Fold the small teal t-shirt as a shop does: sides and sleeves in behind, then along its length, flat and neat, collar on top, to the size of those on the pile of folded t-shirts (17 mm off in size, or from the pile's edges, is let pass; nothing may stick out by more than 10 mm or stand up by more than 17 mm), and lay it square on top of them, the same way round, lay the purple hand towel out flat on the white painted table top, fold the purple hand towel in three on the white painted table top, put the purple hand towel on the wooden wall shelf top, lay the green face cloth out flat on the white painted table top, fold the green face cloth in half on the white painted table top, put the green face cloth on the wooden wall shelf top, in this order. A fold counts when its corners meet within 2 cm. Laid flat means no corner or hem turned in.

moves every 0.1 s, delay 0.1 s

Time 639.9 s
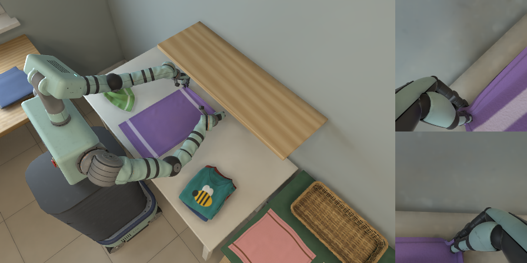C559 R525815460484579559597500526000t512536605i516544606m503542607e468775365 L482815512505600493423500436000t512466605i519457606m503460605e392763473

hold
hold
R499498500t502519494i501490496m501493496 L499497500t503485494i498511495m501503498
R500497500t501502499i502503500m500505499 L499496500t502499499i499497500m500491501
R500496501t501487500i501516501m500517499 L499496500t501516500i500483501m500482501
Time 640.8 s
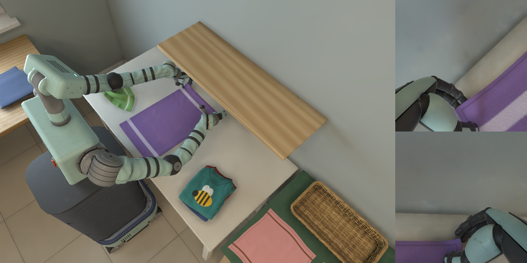C559 R525814460484579559597500525038t513514605i518566605m503564605e468775366 L482814512505600493423500436040t513487605i518433606m503436605e393762473

Ri500501500 Lm500497500
R499498499
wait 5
R498498499 L497497498
hold
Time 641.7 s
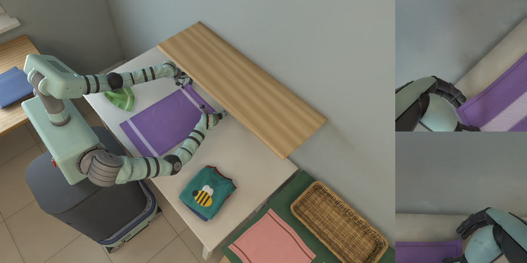C559 R526814460484579559597500525043t513511605i518567605m504567605e468775366 L482814512505600493423500436043t513489605i518433606m503433605e393762473

L497498499
hold
hold
R498489498497498499500 L497489498501501500500
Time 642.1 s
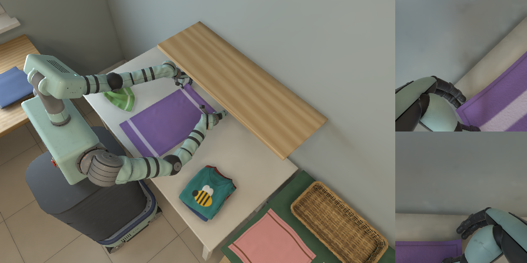C559 R525814460484579559597500525043t513511605i518567605m504567605e468775366 L482814512505600493423500436043t513489605i518433606m503433605e393763473

R497480497494496498500 L496480497502501501500
R495473496491494497500 L494475496502500502500
R493470495488492496500 L493471494502500502500
R490470494486491495500 L491471492502500502500
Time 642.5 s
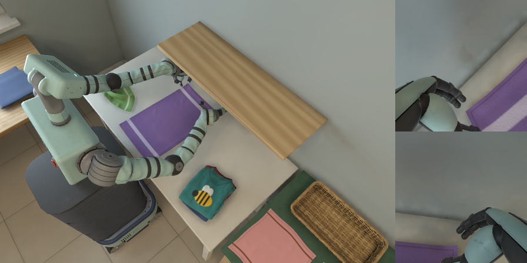C559 R524804458484587547594499534043t513511605i518567605m504567605e472771365 L480804511503600496423500436043t513488605i518433606m503433605e390765475

R488472492486491494500 L488474490502500502500
R485477491486492494500 L486478489502500502500
R485481490486492494500 L485482488502500502500
R486486491489493495500 L487487489
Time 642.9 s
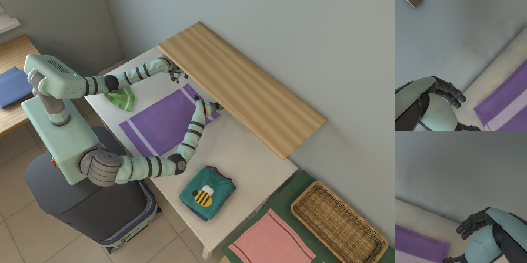C559 R518795454488596526589499545043t513511605i518567605m504567605e475768364 L475794506501600500423500436043t513488605i518433606m503433605e386769474

R489491493492495497500 L490492491501500501500
R494495496 L494496495
hold
hold
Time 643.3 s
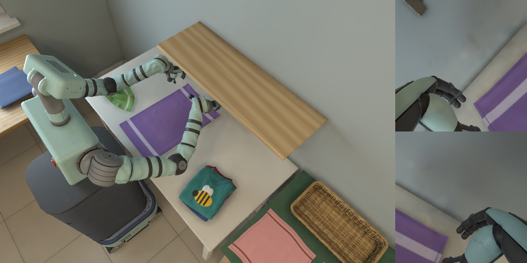C559 R516793452490598519587500549043t513511605i518567605m504567605e475767363 L472793504500600501423501436043t513488605i518433606m503433605e385772474

L499498499
hold
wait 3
L499499500
L500499500
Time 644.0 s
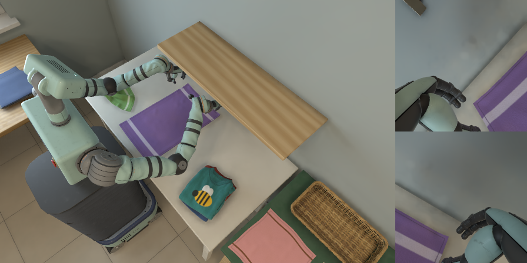C559 R516793452490598519587500549043t513511605i518567605m504567605e475767364 L472793504500600500423500436043t513488605i518433606m503433605e385771474

hold
hold
hold
B496500500
B483500500
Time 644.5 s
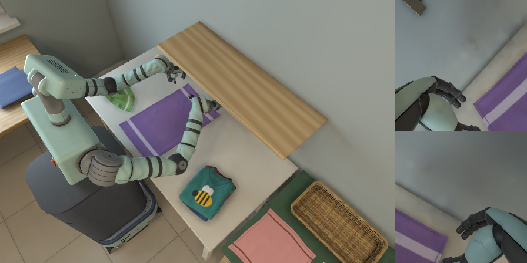C559 R516793452490598519587500549043t513511605i518567605m504567605e475767363 L473793504500600500423500436043t513488605i518433606m503433605e385771473

B468500500
R494493495500500499500 B458500500
B455500500
B461500500
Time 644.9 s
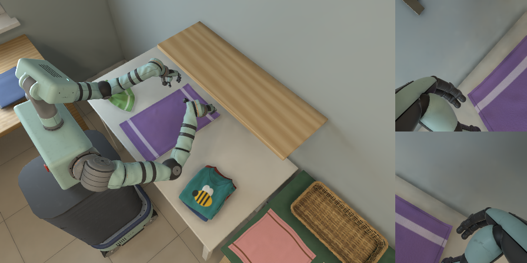C559 R504792442490598518587500549043t513511605i518567605m504567605e462767352 L461793495500600501423501436043t513488605i518433606m503433605e372772463

B474500500
hold
hold
L503502503
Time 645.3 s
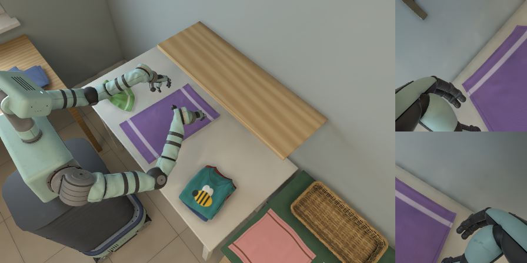C559 R497792436490598518587500549043t513511605i518567605m504567605e457767349 L454792489500600501423501436043t513488605i518433606m503433605e367771459

hold
hold
hold
hold
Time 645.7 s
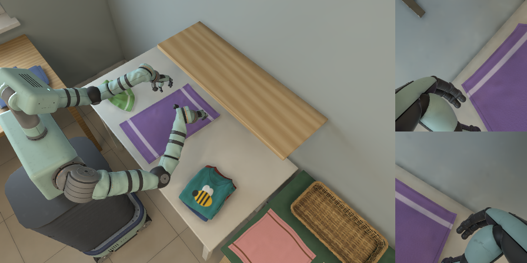C559 R497792437490598518587500549043t513511605i518567605m504567605e457767348 L454793489500600501423501436043t513488605i518433606m503433605e367771458

hold
hold
hold
R490497493499499499500t500505500i500496500m500496500 L490498493t500495500i500504500m500504500
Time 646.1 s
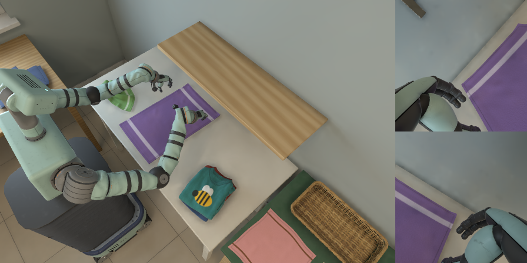C559 R498793437490598518587500549043t513511605i518567605m504567605e457767348 L455793489500600500423500436043t513488605i518433606m503433605e367771459

R480498486498498499500t500506500i500491500m500490500 L480498486t500494500i500510500m500505500
R470500480497497498500i500493500m500495500 L471499479i500505500m500505500e480522495
R464501475496497498500t500505500i500495500m500495500 L464501474t500494500i500506500m500505500e473523498
R460503472496496498500t500504500i500496500m500497500 L460502470499501500500t500495500m500505500e471524494
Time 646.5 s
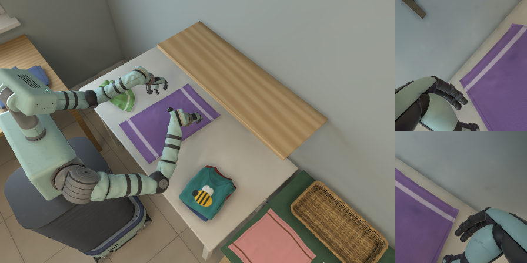C559 R488793430492599515585499552031t513517605i518560605m504560605e455773340 L445793482501600501423501436032t513483605i518440606m503438605e358781457

R458504472495496498500t500504500i500497500 L459504469t500498500m500501500e472526486
R457505471495496498500i500499500m500499500 L459505469499501501500t500494498i500505498m500502499e473525481
R457506471495496498500t500508498i500495499m500497499 L460505469t500498500i500501500m500502500e473522482
R457507470495496498500t500502500i500499500m500499500 L459507468t500499500e471519484
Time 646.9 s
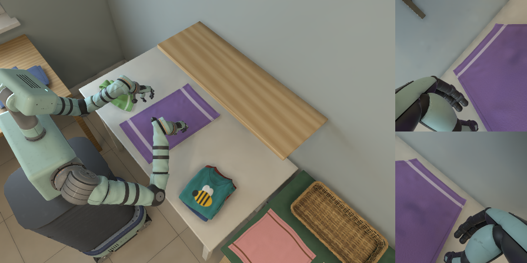C559 R471795417496600508582499557024t513521605i518557605m504557605e451780329 L428795469501600500422501437022t513478604i518445605m503442605e344792449

R456509469495497498500i500501500 L459509469e469518482
R456511470496497498500 L460511469e467517479
R458513471497497499500i500501500 L461514470e465515479
R463517473497498499500 L465518473e464511484
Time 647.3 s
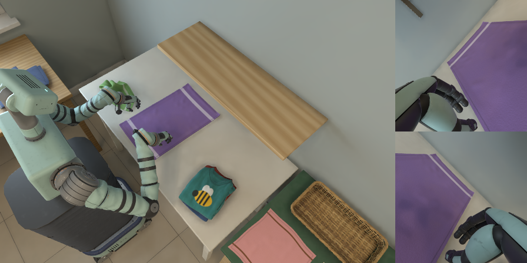C559 R452800404499600503579499561022t513522605i518557605m504556605e443787319 L410800455501600500422501437022t513478605i518443606m503443605e329800441

R470520477497498499500 L471520477e465506489
R479521484 L480521483
R486520490 L487519489
R493512495 L493511495
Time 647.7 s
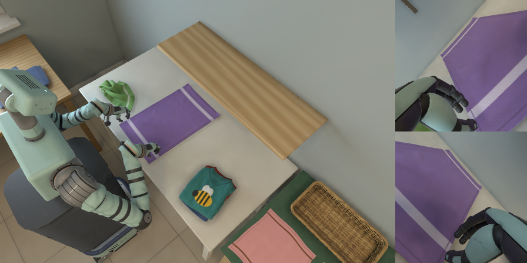C559 R441809395501600501578499562022t513522605i518556605m504556605e437790310 L399809446501600500422501437022t513478605i518443606m503444605e315801438

L498503499
R499499499
hold
hold
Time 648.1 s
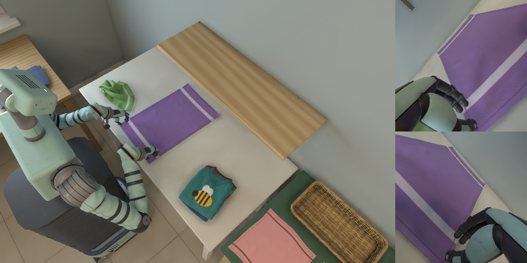C559 R440811394500600500578500562022t513522605i518556605m504556605e437790310 L398811446500600500422500437022t513478605i518443606m503444605e314801438

R498502500 L498502500
R498505500 L498505501
R497506499 L498506501
R497506499 L498506500
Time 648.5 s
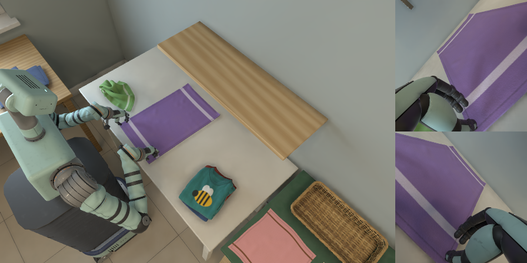C559 R439813394500600500578500562022t513522605i518556605m504556605e436790309 L398813446500600500422500437022t513478605i518443606m503444605e312801438

L498503500
R499500499
hold
hold
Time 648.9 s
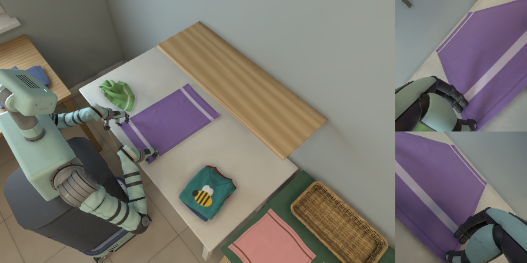C559 R439815394500600500578500562022t513522605i518556605m504556605e436790308 L398815446500600500422500437022t513478605i518443606m503444605e312801439

R499499500
R499500500 L499500500
R499501500
R499502500 L499501499
R499502499 L499501499
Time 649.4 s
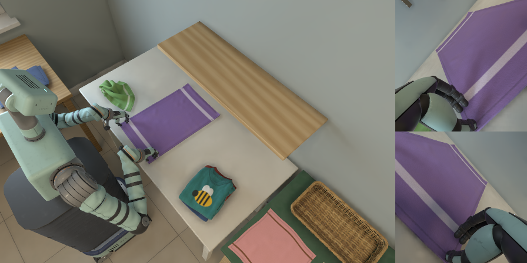C559 R439815394500600500578500562022t513522605i518556605m504556605e436790308 L398815446500600500422500437022t513478605i518443606m503444605e311801439

R500502499 L499501500
R500502500 L500501500
R499502499499500500500t499499500m500501500
R499501499 L499500500
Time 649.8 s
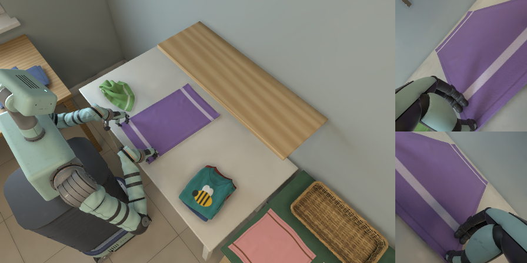C559 R439816394500600500578500563021t513522605i518556605m504556605e436790308 L398816446500600500422500437022t513478605i518443606m503444605e311801439

R500501500 L499501500
Ri500500501 Li500500499
Ri500501501
R500502499
Lt499500500m500499500
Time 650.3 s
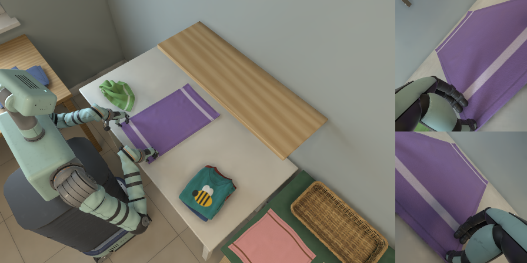C559 R439816394500600500578500563022t513522604i518556606m504556605e436790308 L398816446500600500422500437022t513478605i518443605m503443605e311800439

Rt499499500
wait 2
R500502500t500504500i500494500m500496501 L500501500t500495500i500503501m500504501
R501501500 L501501501
R502501501t500505500i500494500m500495500 L502500502i500504500m500505500
R502502501t500505500i500493500m500494500 L502501502t500495500i500506500m500506500
R501502501t500505500i500493500m500495500 L501501501t500495500i500505500m500506500
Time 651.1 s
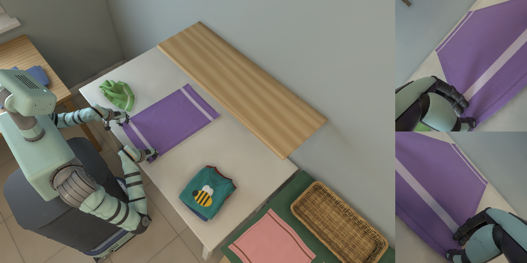C559 R440816395500600500578500563014t513525605i518551606m504551605e436790309 L398816447500600500422500437015t513474605i518447605m503448605e312800440

R500501500t500505500i500493500m500495500 Lt500494500i500505500m500505500
Rt500507500i500492499m500494500 Lt500493500i500506500m500506500
Rt500507500i500491498m500494500 Lt500492499i500506500m500506500
Rt500503499i500495499m500494500 Lt500496499i500507500m500505500
